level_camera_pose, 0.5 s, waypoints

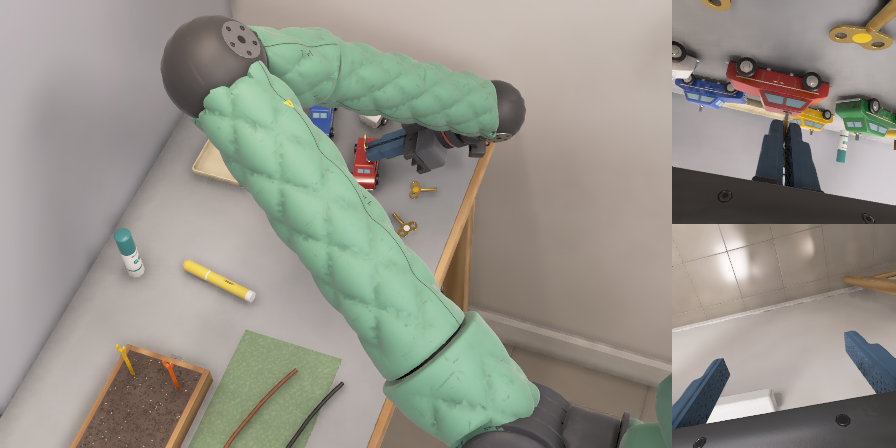R 478 1097 937, 0 100 0, -93 0 36, 110. L -24 1264 1045, -84 53 13, -15 0 -99, 4. Camera 2146, -5 81 58, 100 7 0
R620774484500600500407500536110 L494816511416553513485500401004

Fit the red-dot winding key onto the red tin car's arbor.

R619774484500600500407500536110 L494817511412545514485500401000
